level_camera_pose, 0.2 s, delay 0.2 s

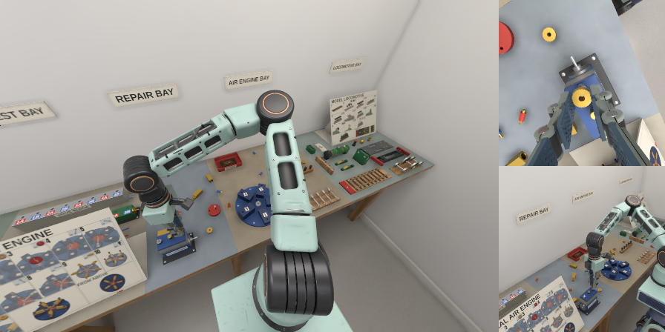R -250 565 256, 0 100 0, 17 0 -99, 22. Base. Camera 714, 0 71 70, 100 0 0
R437641314500600500517500401022 B500500500

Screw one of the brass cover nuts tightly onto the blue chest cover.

R437643314500600500517500401015
